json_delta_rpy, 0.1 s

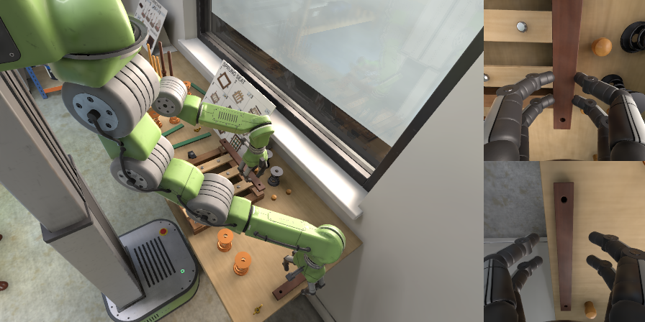R 408 -527 60, -1 1 -100, -1 100 1, 66, tips 19 -41 147, 18 41 147, -18 40 146, -18 -41 146. L 495 -124 85, 0 0 -100, 100 1 0, 23, tips 18 19 146, 18 -20 146, -18 -21 146, -18 18 146. Base. Camera 36 -610 911, 42 51 -75, 83 -55 9

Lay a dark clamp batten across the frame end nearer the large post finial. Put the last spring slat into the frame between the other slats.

{"right": {"position": {"x": -0.4, "y": 0.7, "z": -0.3}}, "left": {"grip": 0.07}}
